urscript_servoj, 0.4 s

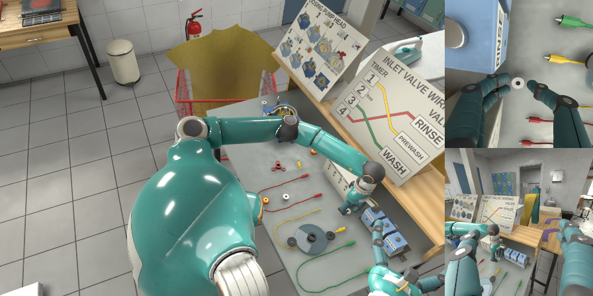R joints 11 66 62 138 93 -63 103, 376 -326 427, 88 47 -7, 48 -88 4, 126, tips 0 -75 146, 12 74 147, -12 74 147. L joints 102 16 -77 55 -91 85 -113, 543 -62 33, 0 1 -100, -99 -13 0, 27, tips 0 22 145, 12 -22 147, -12 -22 147. Torso joints 457. Base. Camera -79 -435 1050, 21 61 -76, 94 -34 -1
servoj([0.1996, 1.1501, 1.0791, 2.4119, 1.6312, -1.0945, 1.7993]) # right
rq_move(0) # right
set_thumb([0.000, -0.075, 0.146]) # right
set_index([0.012, 0.074, 0.147]) # right
set_middle([-0.012, 0.074, 0.147]) # right
servoj([1.7733, 0.2723, -1.3403, 0.9554, -1.5958, 1.4886, -1.9661]) # left
rq_move(201) # left
set_thumb([0.000, 0.022, 0.145]) # left
set_index([0.012, -0.022, 0.147]) # left
set_middle([-0.012, -0.022, 0.147]) # left
set_torso([0.457])
set_base([0.000, 0.000, 0.0000])

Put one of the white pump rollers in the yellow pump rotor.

servoj([1.7629, 0.2666, -1.3457, 0.9491, -1.6015, 1.4763, -1.9691]) # left
rq_move(200) # left
set_thumb([0.000, 0.023, 0.145]) # left
set_middle([-0.012, -0.023, 0.147]) # left
